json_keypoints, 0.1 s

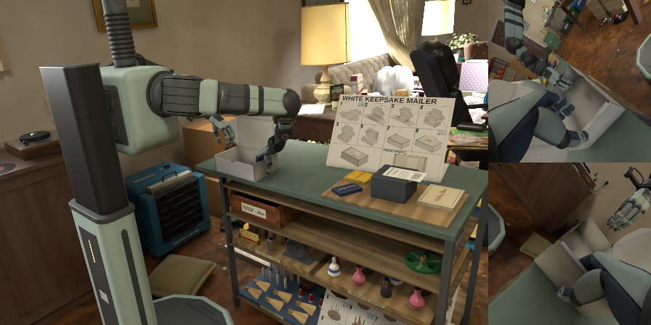R 517 -85 743, 0 0 -100, 2 100 0, 15, tips 12 26 104, 18 53 105, 3 54 105, -11 54 102. L 516 130 836, 13 1 -99, -1 100 1, 40, tips 13 -13 105, 18 -65 105, 3 -66 105, -10 -67 102. Base. Camera -503 -949 1283, 68 65 -35, 66 -74 -9
{"right": {"points": [516.3, -84.6, 862.8, 516.4, -102.5, 742.9, 517.0, -67.3, 742.8], "thumb": [12.2, 25.6, 104.1], "index": [18.1, 53.4, 104.9], "middle": [2.9, 53.6, 104.8], "ring": [-10.7, 54.2, 102.4]}, "left": {"points": [499.9, 129.1, 955.3, 515.7, 160.5, 836.7, 516.5, 100.4, 836.1], "thumb": [12.6, -12.9, 104.7], "index": [17.6, -65.5, 105.4], "middle": [3.5, -65.7, 105.3], "ring": [-10.2, -66.5, 102.4]}, "base": [0.0, 0.0, 0.000]}

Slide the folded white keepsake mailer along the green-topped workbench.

{"right": {"points": [516.5, -84.7, 862.5, 516.5, -101.0, 742.5, 517.1, -68.8, 742.5], "thumb": [12.2, 27.6, 104.1], "index": [18.1, 51.4, 104.9], "middle": [2.9, 50.6, 104.8], "ring": [-10.7, 50.2, 102.4]}, "left": {"points": [500.0, 129.3, 938.6, 515.7, 157.8, 819.9, 516.5, 103.3, 819.5], "thumb": [12.6, -16.9, 104.7], "index": [17.6, -61.5, 105.4], "middle": [3.5, -61.7, 105.3], "ring": [-10.2, -62.5, 102.4]}, "base": [0.1, 0.0, 0.000]}
